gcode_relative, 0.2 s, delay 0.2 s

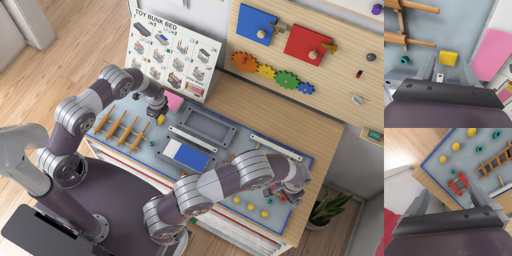R 366 -485 869, 0 0 -100, 50 87 0, 94. L 477 106 746, 0 0 -100, 100 1 0, 60. Base. Camera -105 -379 2188, 38 21 -90, 47 -88 -1

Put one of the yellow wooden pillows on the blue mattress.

T2 G91 G1 X0.2 Y0.2 Z-6.5
